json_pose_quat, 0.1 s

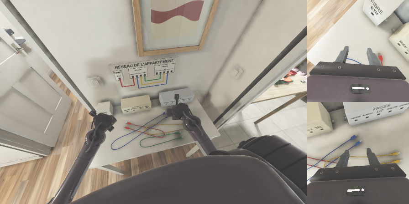R 451 -260 144, 49 -12 -87, -24 -97 0, 51. L 496 166 115, 36 19 -91, 57 -82 6, 54. Base. Head -18 51. Camera 127 -23 740, 60 -20 -78, -31 -95 0
{"right": {"position": [0.451, -0.260, 0.144], "rotation": [0.033, 0.959, -0.117, 0.257], "gripper": 0.051}, "left": {"position": [0.496, 0.166, 0.115], "rotation": [0.035, -0.932, -0.298, -0.204], "gripper": 0.054}, "base": [0.000, 0.000, 0.000], "head": [-0.315, 0.890]}

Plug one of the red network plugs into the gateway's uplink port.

{"right": {"position": [0.451, -0.261, 0.143], "rotation": [0.033, 0.958, -0.117, 0.258], "gripper": 0.031}, "left": {"position": [0.519, 0.114, 0.095], "rotation": [0.043, -0.903, -0.389, -0.180], "gripper": 0.026}}
